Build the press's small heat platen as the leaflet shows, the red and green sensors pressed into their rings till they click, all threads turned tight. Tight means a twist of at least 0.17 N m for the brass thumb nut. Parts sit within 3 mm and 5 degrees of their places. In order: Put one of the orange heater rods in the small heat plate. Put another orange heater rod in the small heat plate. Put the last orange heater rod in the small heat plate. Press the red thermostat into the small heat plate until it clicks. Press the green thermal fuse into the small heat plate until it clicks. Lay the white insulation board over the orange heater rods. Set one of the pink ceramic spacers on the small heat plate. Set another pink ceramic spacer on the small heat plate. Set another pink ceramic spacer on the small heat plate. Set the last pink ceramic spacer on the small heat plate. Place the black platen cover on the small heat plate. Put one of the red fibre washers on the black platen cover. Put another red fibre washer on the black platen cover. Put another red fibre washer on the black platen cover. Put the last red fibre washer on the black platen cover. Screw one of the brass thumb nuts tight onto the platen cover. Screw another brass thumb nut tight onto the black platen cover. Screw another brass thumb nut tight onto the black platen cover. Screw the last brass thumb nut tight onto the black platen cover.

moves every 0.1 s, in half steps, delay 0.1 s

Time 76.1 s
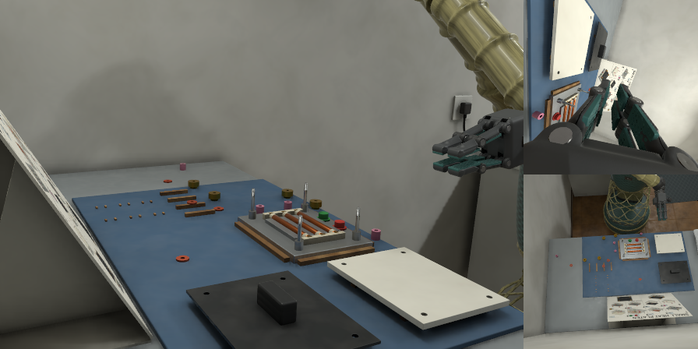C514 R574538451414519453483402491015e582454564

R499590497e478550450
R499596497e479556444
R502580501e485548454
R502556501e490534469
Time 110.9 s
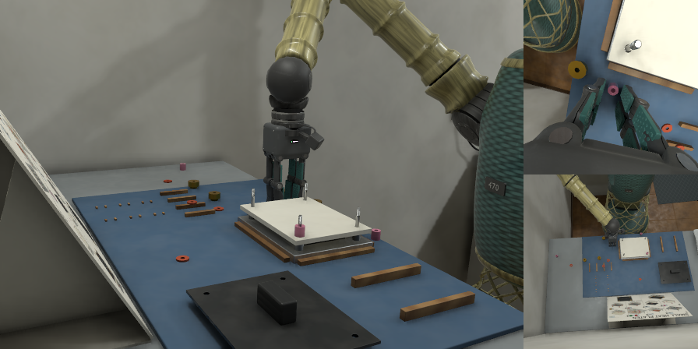C514 R515574514500600500412500452028e544455612

hold
hold
hold
hold
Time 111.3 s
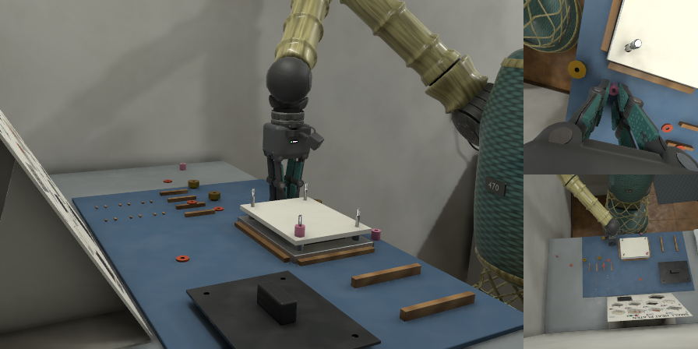C514 R514574514500600500412500452015e544455612

hold
R501468498
R502434497
R509410484e527474513
R519408467e525474496
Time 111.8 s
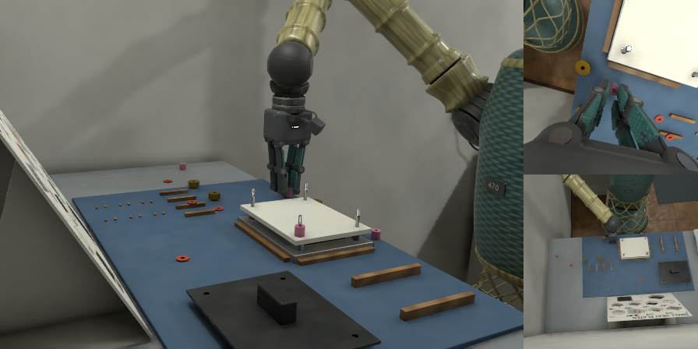C514 R515565513500600500412500452015e547452614

R531426442
R544448419
R549474406
R552492405e501488418
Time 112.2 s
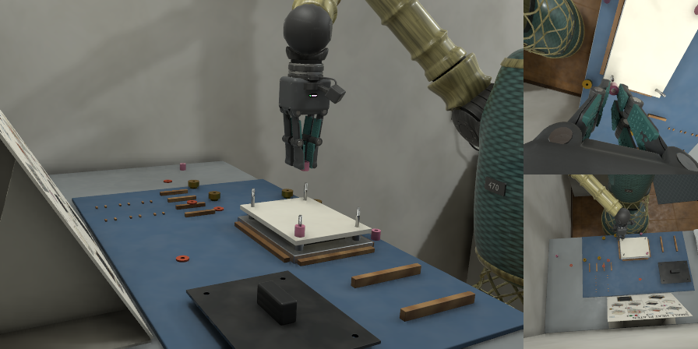C514 R521551502500600500412500452015e552446608

R553500403
R553502403
R553500403498500499500
R549502410e506502421
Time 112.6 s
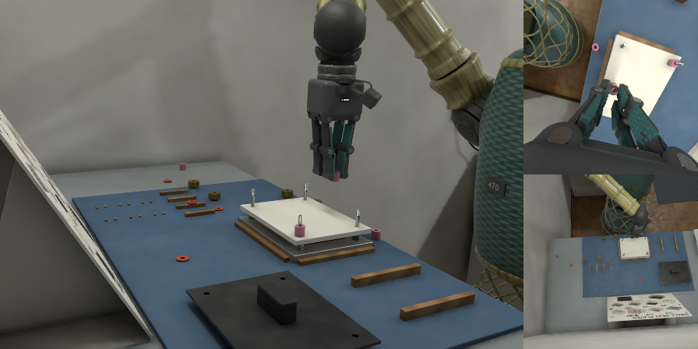C514 R534550478500600501412500452015e554443588

R533514438e499508442
R520526465
R507520488
hold
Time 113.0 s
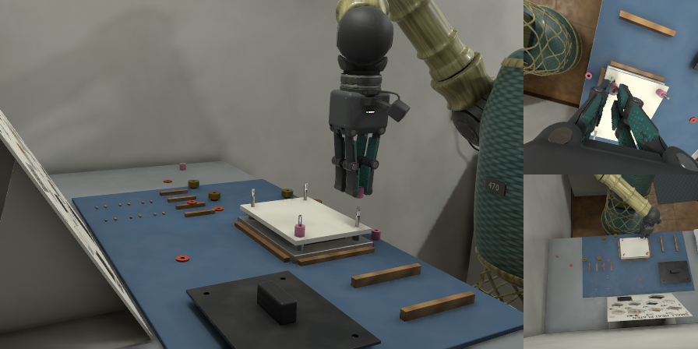C514 R541553466500600500412500452015e554443574

hold
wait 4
R501502498
R501506498
R501510498
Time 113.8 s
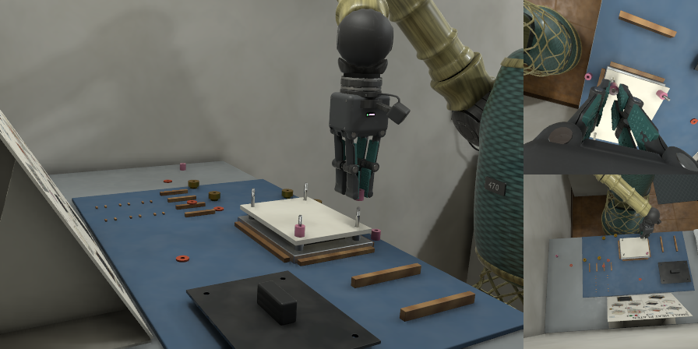C514 R541554466500600500412500452015e554444574

R501510498
R501510498
R500508500
R500510500
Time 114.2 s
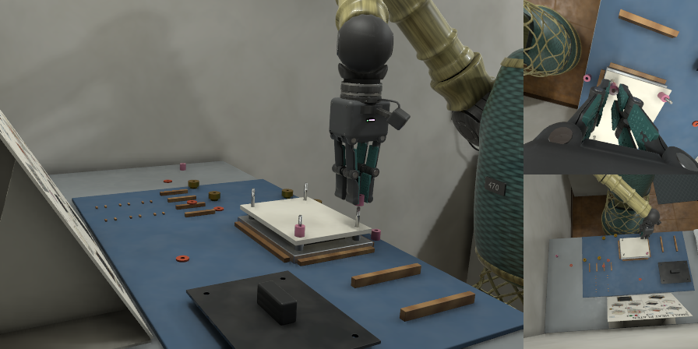C514 R541556466500600500412500452015e554444573

R500510500
R500510500
R502510501
R502510501
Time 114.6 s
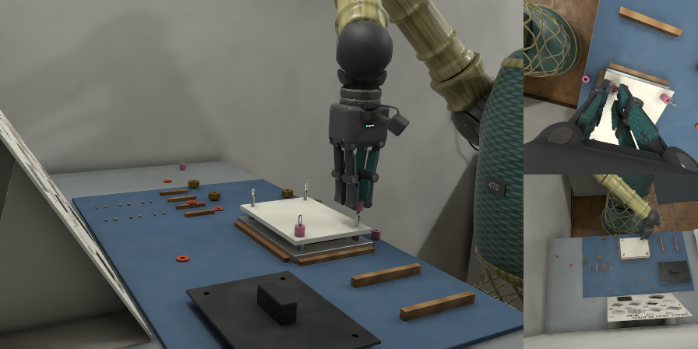C514 R541558466500600500412500452015e553445572

R500510500
R500510500
R500510500
R500512500
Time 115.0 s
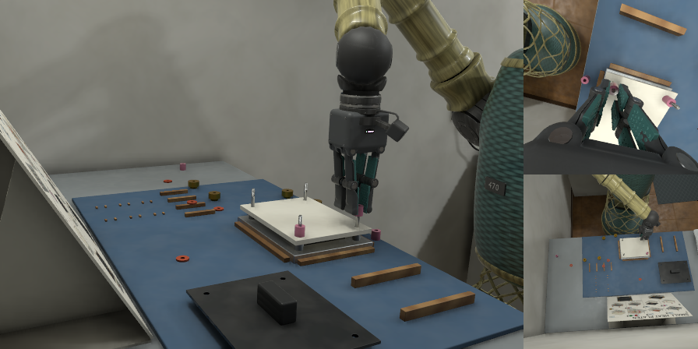C514 R541560466500600500412500452015e553445571

R500512500
R500510500
R500510500
R500510500
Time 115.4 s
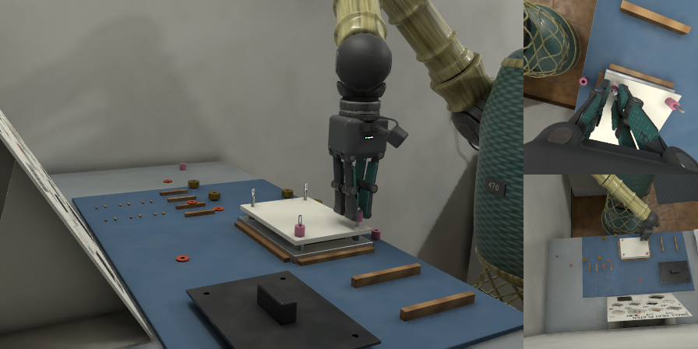C514 R541563466500600500412500452015e552446570

R500510500
R500506500
hold
hold
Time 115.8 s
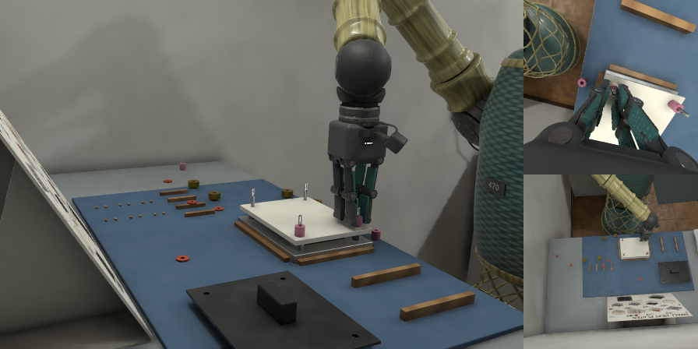C514 R541565466500600500412500452015e552447570

R500500500500500500510
hold
hold
hold
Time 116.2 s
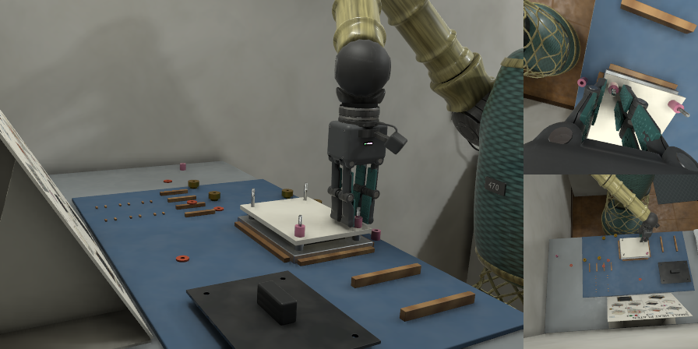C514 R541565466500600500412500452025e552447570

hold
hold
R501472498e505494512
R502446501500502500500e511484520
R506444506500510500500e521478519
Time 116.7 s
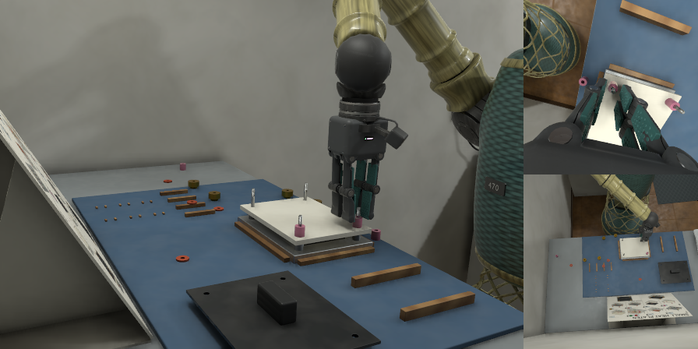C514 R541561466500600500412500452025e552446570

R511460509502520501520e525476512
R516480509502528501500e527476506
R516494512500532500500e528476500
R516500512500534500500
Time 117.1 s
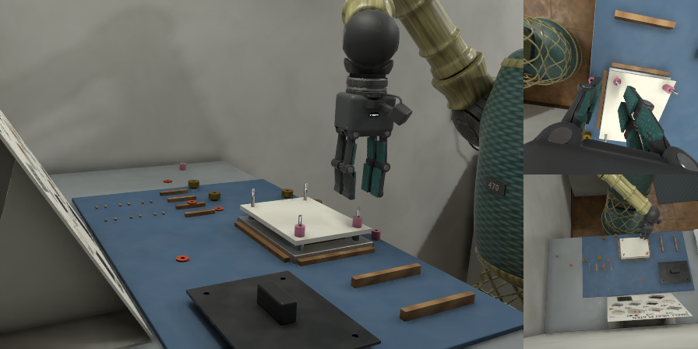C514 R543554468500600500405500467046e557441573

R515500513500534500500
R518500513500534500500
R518500513500534500500
R518500513500534500500
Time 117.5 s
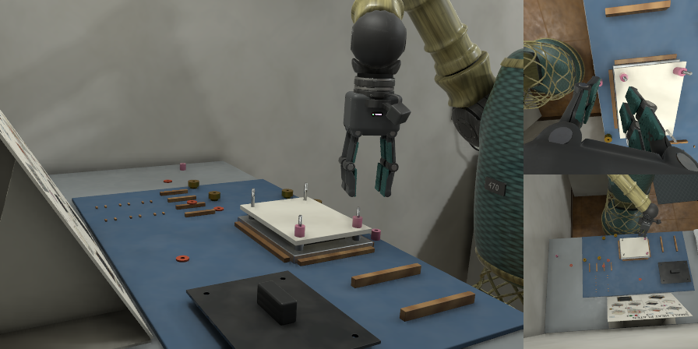C514 R547554471500600500400500493045e564436573

R518500513500534500500
R515498513500534500500
R518498513501534498500
R518500513501532498500e528484495
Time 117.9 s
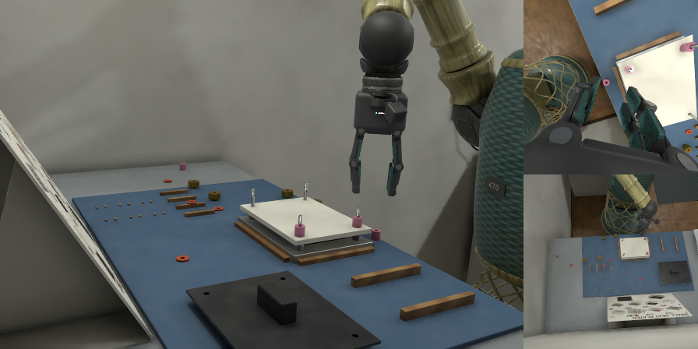C514 R550554473500600499401500516045e572431572

R516500512502534501500e531482495
R518500513500534500500e533482494
R516500512500530500500e533482494
R513500510500524500500e528488495
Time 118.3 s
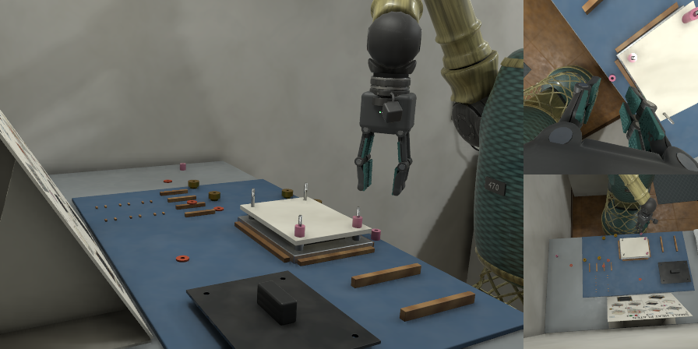C514 R554554476500600500409500540045e579427571

R508500507500516500500
R505498503500508500500
R502498501
hold
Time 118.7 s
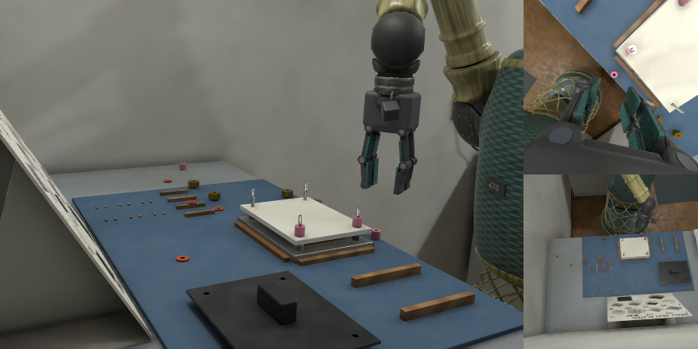C514 R556554478500600500415500552045e584424570

hold
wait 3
R499514497500510500483
R500528496500522500500
R500538493502530501500
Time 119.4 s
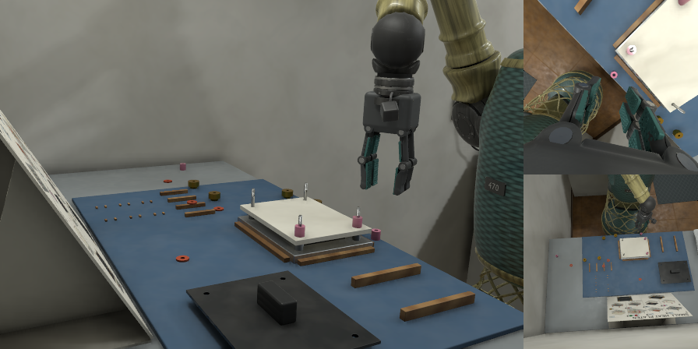C514 R556555478500600500416500555043e584425569

R500542493502534501500
R501538494500534500500
R500532496500530500500
R502538497500518500500
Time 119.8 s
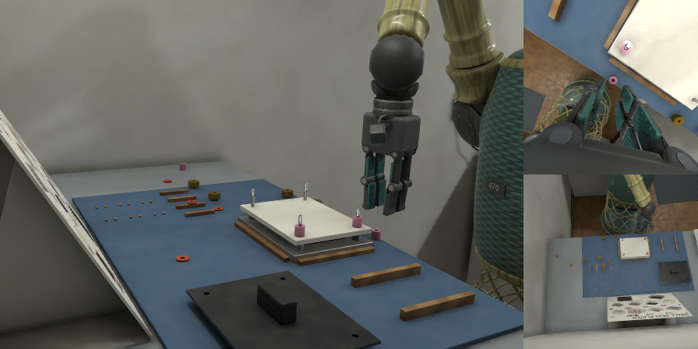C514 R556563476500600500432500573028e588425559

R502546497
R500542500
R500528500
R500512500
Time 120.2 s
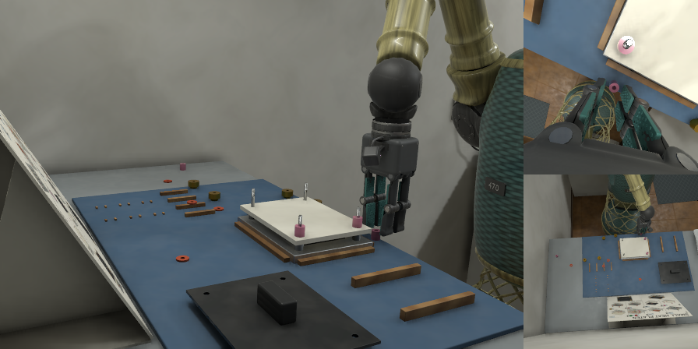C514 R556572476500600500438500579028e587428552

R500504500
hold
hold
hold
R500500500500500500481
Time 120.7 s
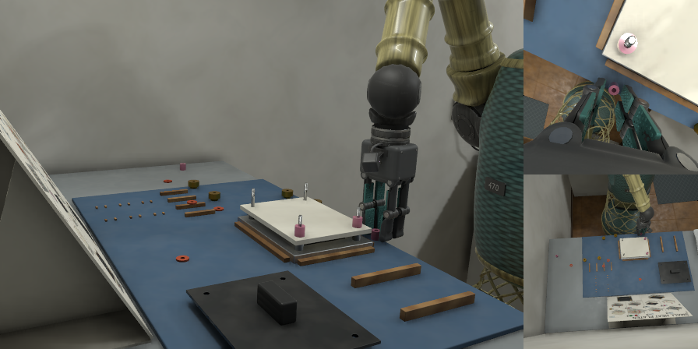C514 R556574476500600500438500578028e587428551

hold
hold
hold
hold
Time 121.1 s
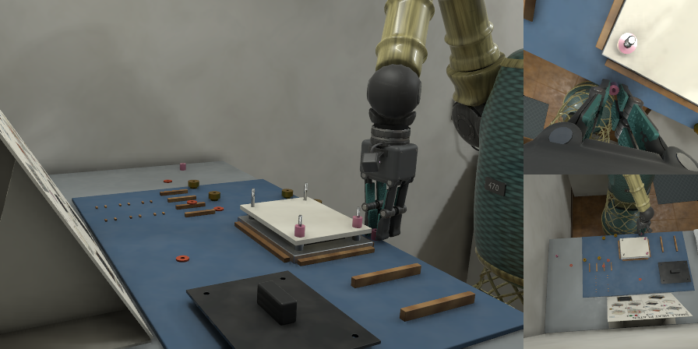C514 R556574476500600500438500578015e587428551

hold
R500470500
R497438501e511480541
R485416503
R469412505
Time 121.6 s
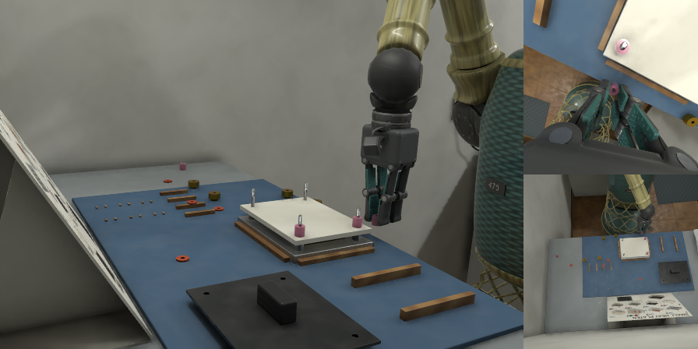C514 R555565476500600500438500578015e588426555

R456430509500496500500
R452456512500488500500
R458478508500478500500
R469492505500470500500
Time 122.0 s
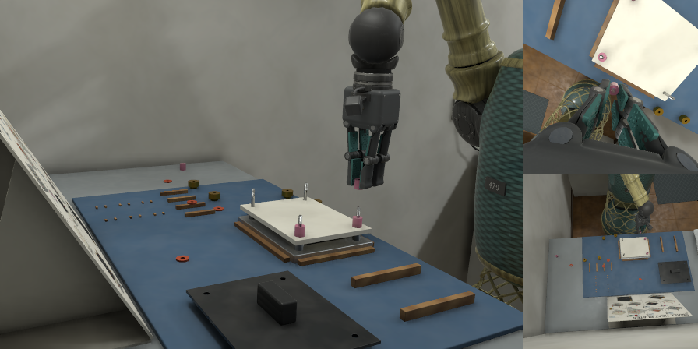C514 R547552478500600500435500576015e587424566

R475494504500466500500
R475496507500464500500
R471498506500464500500
R469500505500464500500e455522527
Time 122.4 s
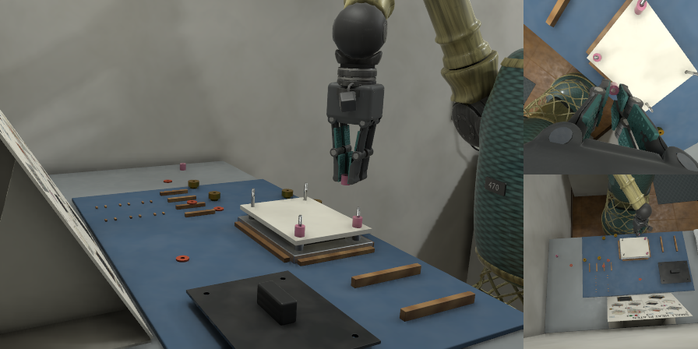C514 R540551479500600500416500555015e579427572

R464500507500464500500e452524528
R455500511500464500500e452526528
R449500512500466500500e454528529
R447500511499466502500e455530527
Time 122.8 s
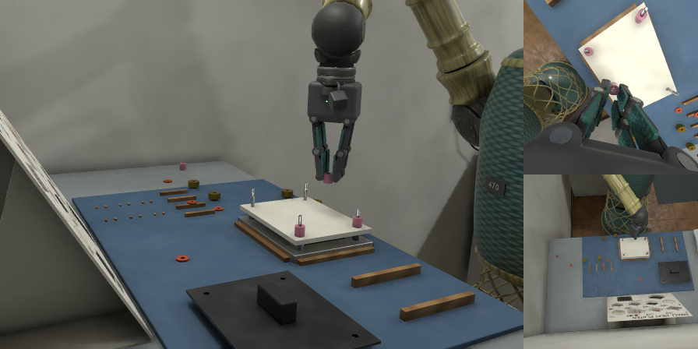C514 R532551481501600500406500533015e568432578

R448500510499466502500
R450500511500464500500
R450500511500464500500
R450500511500464500500
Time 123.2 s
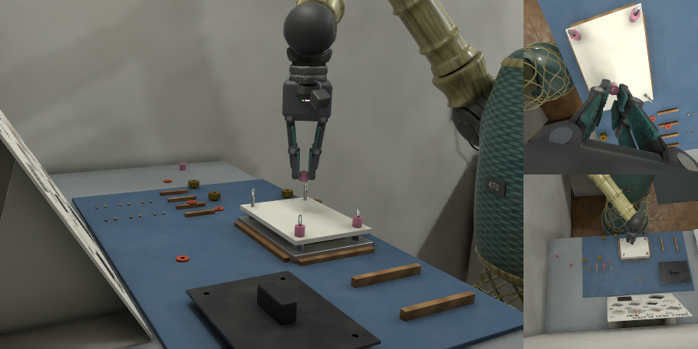C514 R520551483500600500400500503015e558439583

R449500512500466500500
R450500511499466502500
R448498510499464502500
R453500510500464500500
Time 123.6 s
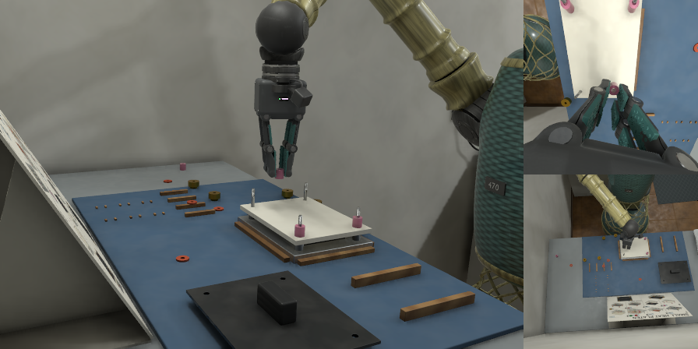C514 R509551486500600500403500477015e551445588

R457500510500464500500e468534521
R466504508500468500500e471532518
R474514506500480500500
R479524504
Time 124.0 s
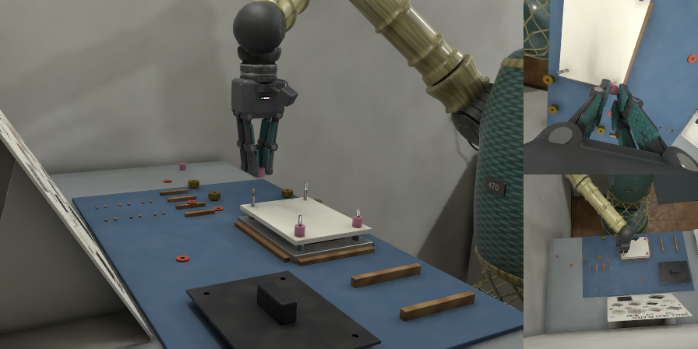C514 R500551488501600500411501454015e544453592

R490520501
hold
hold
hold
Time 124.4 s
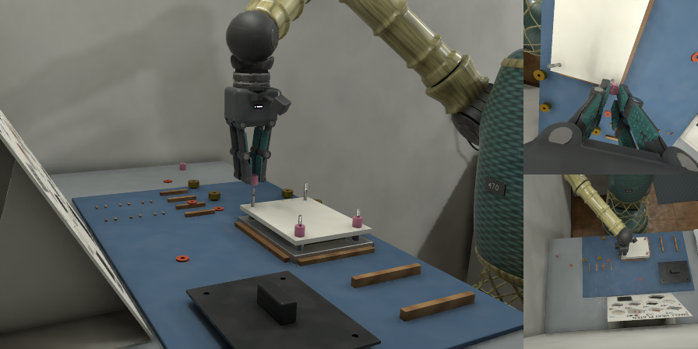C514 R498555488501600500412501453015e541455592

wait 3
R500502500
R499506502
R498508503
R499510502
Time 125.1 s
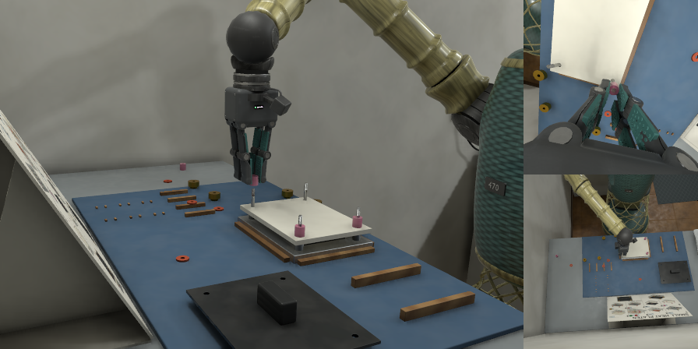C514 R498555488500600500412500453015e541455592

R500510500
R500510500
R500510500
R500510500499500502500
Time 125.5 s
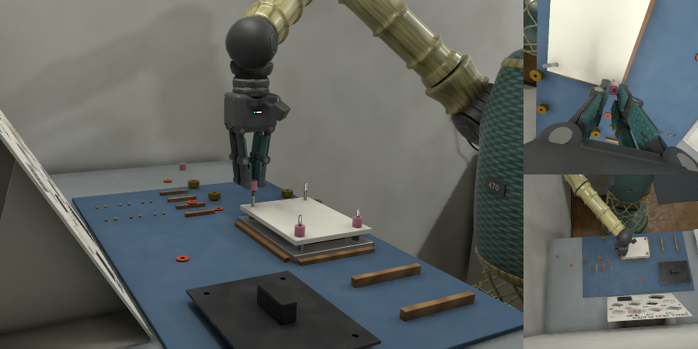C514 R497557489501600500412501453015e541456592

R500510500
R500510500
R500512500
R500512500
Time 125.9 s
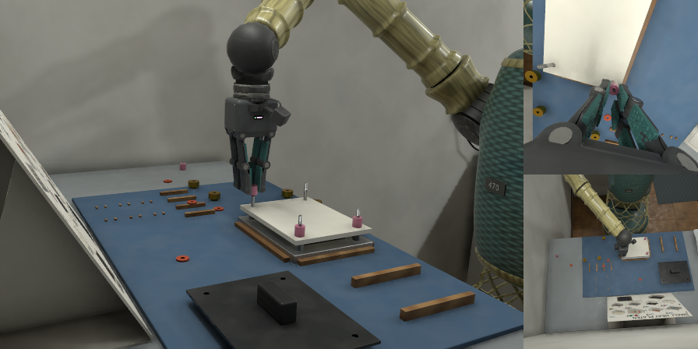C514 R497560489500600500412500452015e540456591

R500510500
R500510500
R500512500
R499512502
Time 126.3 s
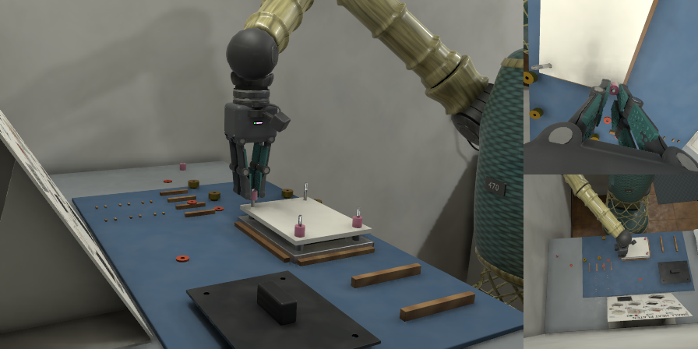C514 R497562489500600500412500452015e540457591

R499512502
R500512500
R500510500
hold
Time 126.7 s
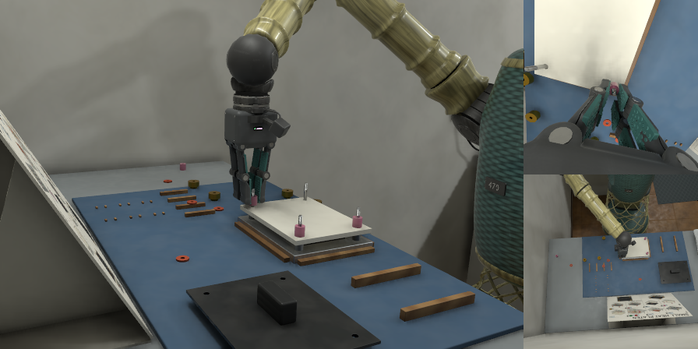C514 R497565489500600500412500453015e539458590

hold
R500500500500500500510
hold
hold
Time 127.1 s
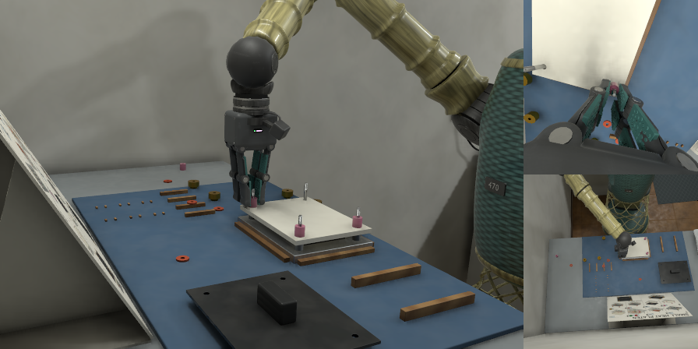C514 R497565489500600500412500453015e539458590

hold
hold
hold
R499470506e504496514
R494446515
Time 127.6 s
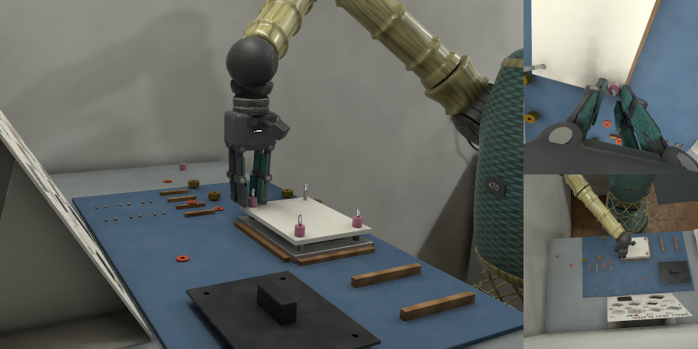C514 R497565489500600500412500453025e539458590

R488450530500508500500
R483474538502518501520
R478490543502528501500
R478496547500534500500
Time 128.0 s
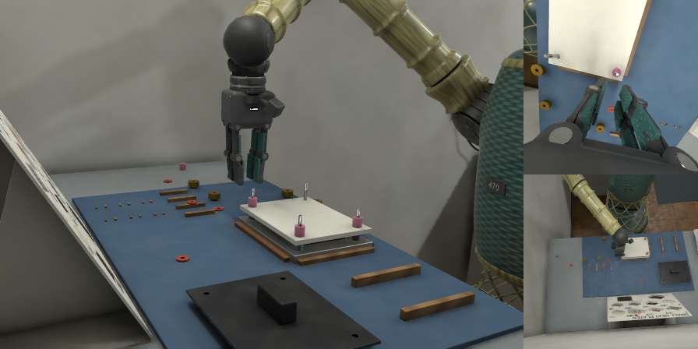C514 R496557493500600500410500456025e542455596

R475498555499536502500e512490532
R473500563501536503500e511490536
R471500566502536501500
R469498565502536501500
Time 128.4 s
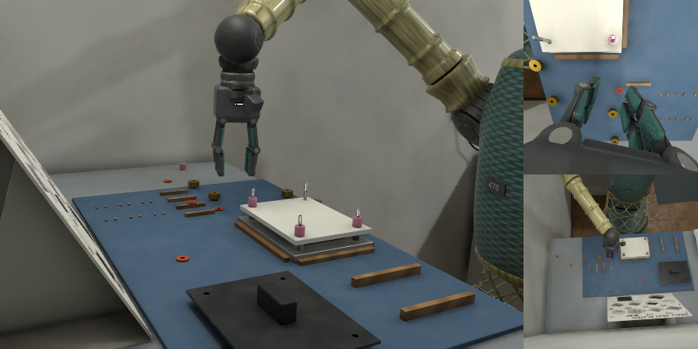C514 R489556506499600500401499484045e545452603

R469498565502536501500
R469500565501536503500
R469500565501536503500e514494531
R471500566502534501500e512496532
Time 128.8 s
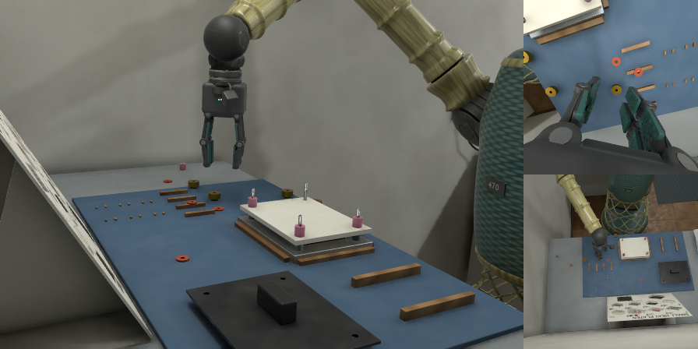C514 R482556521498600501401498511045e548450610

R470500568502534501500e512494528
R469498565501536503500e514492524
R470498564501536503500e513494521
R472498565502536501500e511496520
